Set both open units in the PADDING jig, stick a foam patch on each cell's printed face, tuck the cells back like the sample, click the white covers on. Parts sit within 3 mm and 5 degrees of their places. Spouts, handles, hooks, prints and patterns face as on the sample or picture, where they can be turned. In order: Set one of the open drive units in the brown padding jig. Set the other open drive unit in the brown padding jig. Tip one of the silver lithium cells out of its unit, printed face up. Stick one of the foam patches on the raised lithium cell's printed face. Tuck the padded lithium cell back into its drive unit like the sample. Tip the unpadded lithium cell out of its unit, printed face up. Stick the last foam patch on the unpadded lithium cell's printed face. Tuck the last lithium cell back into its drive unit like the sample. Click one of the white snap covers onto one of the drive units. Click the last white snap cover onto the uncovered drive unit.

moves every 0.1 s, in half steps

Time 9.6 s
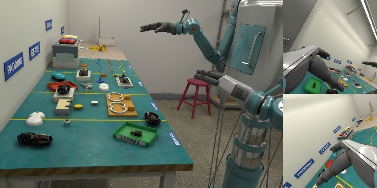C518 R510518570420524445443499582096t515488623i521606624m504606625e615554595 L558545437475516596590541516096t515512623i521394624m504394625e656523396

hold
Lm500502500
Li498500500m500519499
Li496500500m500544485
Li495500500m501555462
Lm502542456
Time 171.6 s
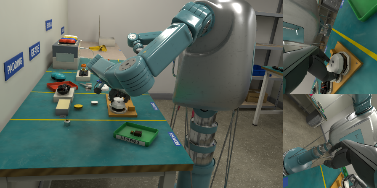C518 R515578607506592461576471443012t517539625i521588625m506545563e557525641 L481594512489586549402499479020t512479624i515432625m507455563e496543426

L502498501498508499500t504485497
L502492499499508498500i502515496
Lt502485497i501514496
L500498500500504500500t501490499i501510498
L499502502t501494499i501506499
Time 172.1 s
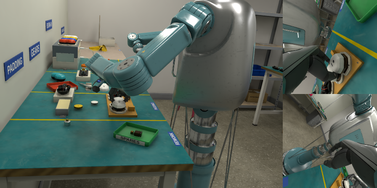C518 R515578607506592461576470443012t517539625i521588625m506545563e557525641 L482593512492587549401500484021t514479624i515432625m507455563e495543428

L499504502m500500501
L500504500m500501501
Lt500493499m500501502
hold
hold
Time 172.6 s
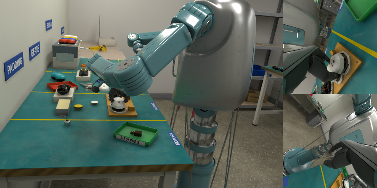C518 R515578607506592461576471443012t517539625i521588625m506545563e558525641 L482594512492587549401499485021t513480624i515431625m507456565e495543428

hold
Lt500496500i500503500
Lt501500500i500501500
Lt500501500i500499500
Lt500502500i500498500
Lt500502500i500498500
Lt500503500i500497500
Lt500503500i500497500
Lt501501500i500496500m500501503
Lt502499500m500501506
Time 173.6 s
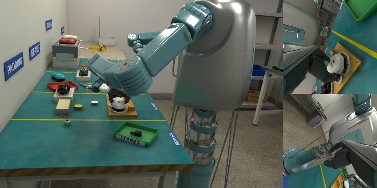C518 R515578607506592461576470443012t517539625i521588625m506545563e557525641 L482594512492587549401499485028t513484624i515426626m507456566e495543428

Lt502498500m500500506
L500496500m499500506
L500488500
L500468494
L502442486m500500501
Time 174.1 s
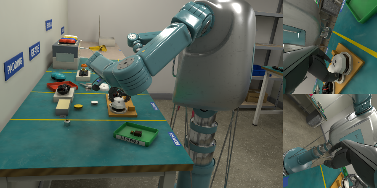C518 R515578607506592461576470443012t517539625i521588625m506545563e557525641 L482591512492587549401499485027t515483624i515424626m506457573e495542427

L504432480
L503440482
L502460488
L502480494
hold
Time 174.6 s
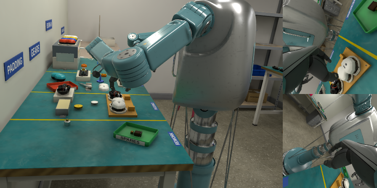C518 R515578607506592461576470443012t517539625i521588625m506545563e558525641 L482578508492587549401499485027t515483624i515424626m506457574e494535422

L500500500
hold
hold
hold
L498502501496494499500t500504500i500495500
L494506505492488498500t500510500i500490500
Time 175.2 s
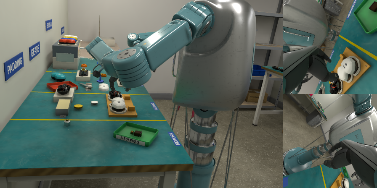C518 R515578607506592461576471443012t517539625i521588625m506545563e558525641 L482578508491588547402500482030t515484624i515422626m506457574e494535422

L491510510487478496500t500515500i500485500
L485516514481468494500t500517500i500484500
L482520518475458494500
L479520521471452493500
L479518523471450491500
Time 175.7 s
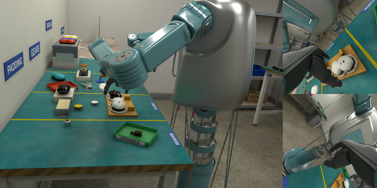C518 R515578607506592461576471443012t517539625i521588625m506545563e557525641 L477583512484596523413498450058t515503624i515404626m506457574e492538427

L478516525471448491500
L481510528475446493500
L485504531479444494500
L485500531481444492500
L484500533483444493500
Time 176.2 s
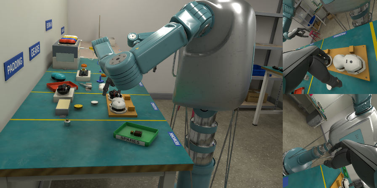C518 R515578607506592461576471443012t517539625i521588625m506545563e557525641 L473585518487599495447489416058t515503624i515404626m506457574e488541435

L485500535485444494500
L484500539487442494500
L485500542489442495500
L487500544493442494500
L489500545497440495500
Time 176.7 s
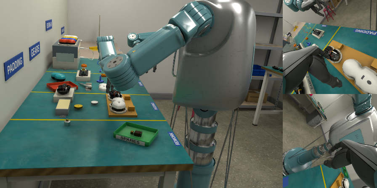C518 R515578607506592461576471443012t517539625i521588625m506545563e557525641 L469585528500598481496481402058t515503624i515404626m506457574e486545446

L486500546499440496500
L487500550501442496500
L486500552503442497500
L486498552505440497500
L486500554509440497500
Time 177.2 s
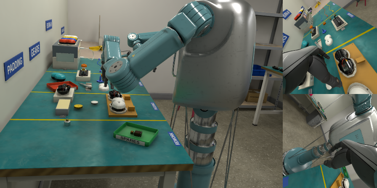C518 R515578607506592461576471443012t517539625i521588625m506545563e557525641 L466585542513598487547482413058t515503624i515404626m506457574e486551458

L488500555511442497500
L488500555515444498500
L487500557517444499500
L487500557521444500500
L485500556523446501500
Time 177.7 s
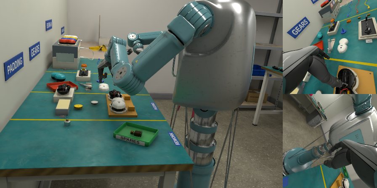C518 R515578607506592461576471443012t517539625i521588625m506545563e558525641 L462585558516598510584492446058t515503624i515404626m506457574e492557471

L487502557525446499500
L487502557527448500500
L489502557529450500500e537520544
L490502555533450501500e539518543
L490504555535452500500
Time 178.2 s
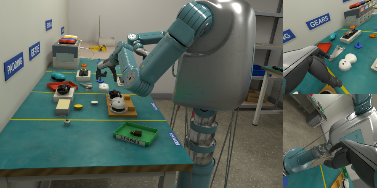C518 R515578607506592461576471443012t517539625i521588625m506545563e557525641 L459585574505591541599500489058t515503624i515404626m506457574e501563483

L490508555535458502500
L489514557530462503500
L488524555523472501500e513494541
L487530550515482500500e486482533
L487526536508490502500e480480523
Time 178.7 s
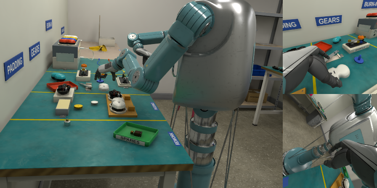C518 R515578607506592461576470443012t517539625i521588625m506545563e557525641 L455590589491580559599500516058t515503624i515404626m506457574e507563495

L493520523e487486515
L497510510
hold
hold
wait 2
L499512504t500495500i500503500
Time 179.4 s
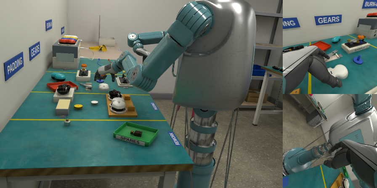C518 R515578607506592461576470443012t517539625i521588625m506545563e558525641 L454592591490580559599500516058t515503624i515404626m506457574e505561497

L498524508t500489500i500509500e493492504
L497536511t500489500i500510500e484488506
L495540511t500489500i500509500e483486507
L497534510t500489500i500509500e489490509
L498522508t500490500i500509500e493490508
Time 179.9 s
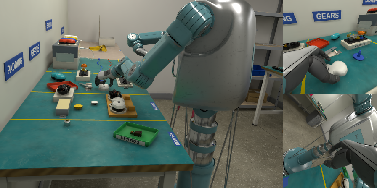C518 R515578607506592461576470443012t517539625i521588625m506545563e557525641 L453601593490580559599500516037t515488625i515417626m506457574e503559499

L499512504t500491500i500509500e493492504
Lt500491500i500511500e492494500
Lt500491500i500507500
Lt500497500i500508500
Li500506499
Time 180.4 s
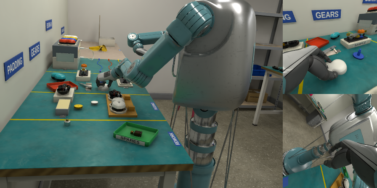C518 R515578607506592461576470443012t517539625i521588625m506545563e557525641 L453602594490580559599500516021t515478625i515427626m506457574e501558499

Lt501495498i501511497m500500498
Lt501488497i502514496m500500497
Lt502486497m500500497
L500500500t501490498i501507498m500500497
Lt500494499i500504499m500500497
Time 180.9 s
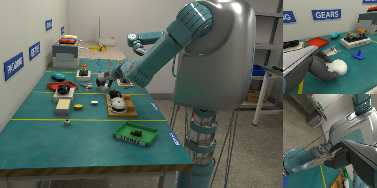C518 R515578607506592461576470443012t517539625i521588625m506545563e557525641 L453602594490580559599500516021t515479624i515430625m506457570e501558499

Lm500500497
Lm500500497
Lt501495499i501506499m500500497
L501494498
L501486496
L505468489
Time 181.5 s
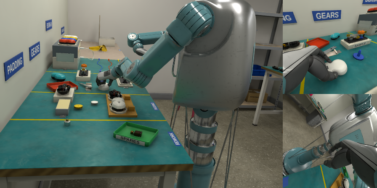C518 R515578607506592461576470443012t517539625i521588625m506545563e557525641 L454600593490580559599500516021t515479624i515430625m506457566e501558498

L509446484
L512434472
L519434458t500493499i500507499m500499499e482504457
L526446441t500491499i501508499
L532466426501498498500t500490498i501510498m500499498
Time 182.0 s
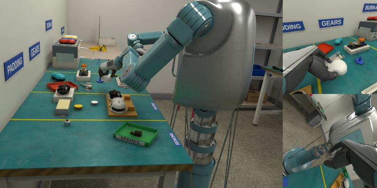C518 R515578607506592461576470443012t517539625i521588625m506545563e557525641 L459585582490580559599500517021t515479624i515430626m506456565e498559488

L538484415501496498500t501489498i502511498
L542494408t501488498i502512497e513520416
L545504407498498499500t501488498i502513497e514516412
L543512406498496499500i501513497m500499499e520514412
L540520416e525510416
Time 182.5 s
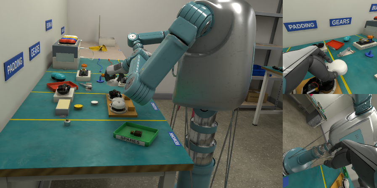C518 R515578607506592461576470443012t517539625i521588625m506545563e558525641 L469584558488580559598500520021t515479624i515431625m506455563e501565466

L534528429e524504426
L524530449
L514524467t501491498i501508498
L507516483t501495499i501505499
Lm500501501
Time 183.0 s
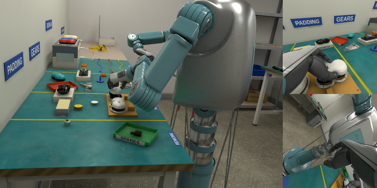C518 R515578607506592461576470443012t517539625i521588625m506545563e557525641 L474590548488580559598500520022t515479624i515430625m506455563e506565453

Lm500501502
L500500500t500494499
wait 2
L500506500500498500500t500492499i500507499
L501512498498496499500i501508499m500500499
L501516498498496499500
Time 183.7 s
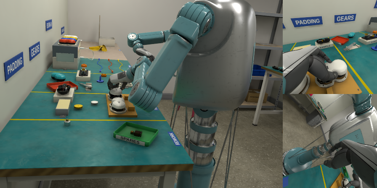C518 R515578607506592461576470443012t517539625i521588625m506545563e557525641 L474591548488580558598500521021t515479624i515430626m506455564e507566453

L499516498498496499500i501508498
L498514499
L500512500
L501512498500502500500
L501516496498504499500t501491498i501508498m500499499
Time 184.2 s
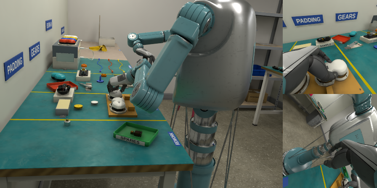C518 R515578607506592461576471443012t517539625i521588625m506545563e557525641 L474594548487581558597500523021t515479624i515430625m506455564e508566453

L501518496498506499500t500489498i501510498
L501516496t499487498i501512498
L501516496t499485497i502514497
Lt498483496i502516496
Lt498482496i502518496
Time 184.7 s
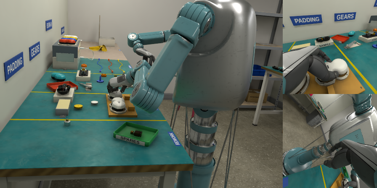C518 R515578607506592461576471443012t517539625i521588625m506545563e557525641 L474595547488580558598500520021t518479624i516431625m506455563e508566452

Lt497483496
hold
L501512498499502498500t497484497i502516496
L501506498499504498500t496485497i501515496
L501500498498504499500t496486497i501514496
L499494498498504499500
L499492498500504500500t498487498i502513497e487492494
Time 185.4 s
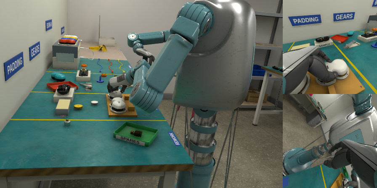C518 R515578607506592461576470443012t517539625i521588625m506545563e557525641 L474594547490581558598500518021t515479624i515431625m506455563e507565451

L498494499
L500500500500502500500t501487498
L499504502t502487497
hold
hold
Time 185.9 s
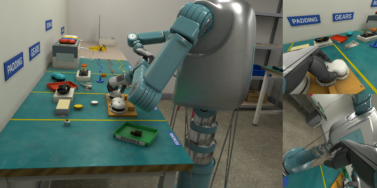C518 R515578607506592461576471443012t517539625i521588625m506545563e558525641 L474594547491581558599500516022t514479624i516431625m506455563e506564450

hold
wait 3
L500498500500498500500
L502496501500494500500
L502496501500492500500
L502500501500492500500
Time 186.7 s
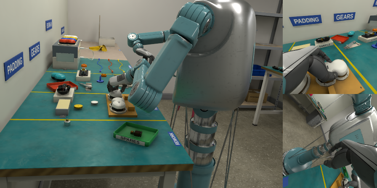C518 R515578607506592461576470443012t517539625i521588625m506545563e557525641 L474594547489581558598500519022t514479624i516431625m506455563e507565451

Lt502488498i501512497
L500504500
hold
Lt502487497
hold
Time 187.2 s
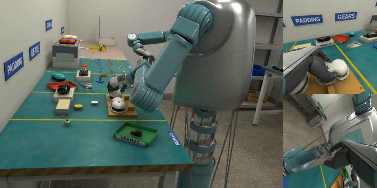C518 R515578607506592461576470443012t517539625i521588625m506545563e557525641 L474594547488581558598500521022t515479624i515431625m506455563e507566452

hold
Lt500494499i500506499
Lt499500500i500501500
Lt500501500i500499500
Lt500502500i501498500
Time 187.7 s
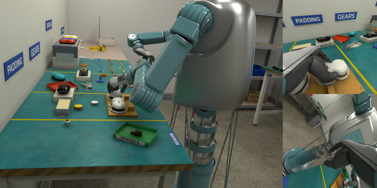C518 R515578607506592461576470443012t517539625i521588625m506545563e557525641 L474594547488581558598500521024t515481624i515429626m506455563e507566452

Lt500502500i500498500
Lt500503500i500498500
Li500498500
Lt501500500i500497500m500501505
Lt500499500m500502507
Lm500502507
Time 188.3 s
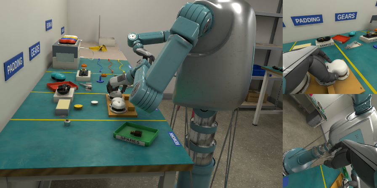C518 R515578607506592461576470443012t517539625i521588625m506545563e557525641 L474594547488581558598500521027t515483624i515425626m506456568e507566452

L500496500m500500506
L500490500m500500505
L502470494
L505444483
L505432476e482486490
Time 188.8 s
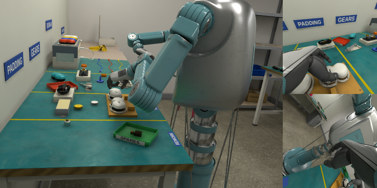C518 R515578607506592461576470443012t517539625i521588625m506545563e557525641 L475588545488581558598500521027t515482624i515425626m506457574e506565451

L504440478e481486492
L503460484e487490494
L502482492
hold
hold
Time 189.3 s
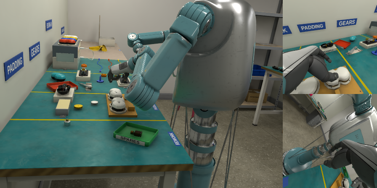C518 R515578607506592461576470443012t517539625i521588625m506545563e558525641 L475579542488581558598500521027t515482624i515425626m506457574e504563450

hold
hold
hold
hold
hold
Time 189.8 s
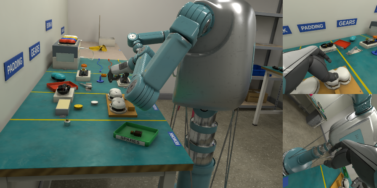C518 R515578607506592461576470443012t517539625i521588625m506545563e558525641 L475579542488581558598500521027t515482624i515425626m506457574e504563450

done
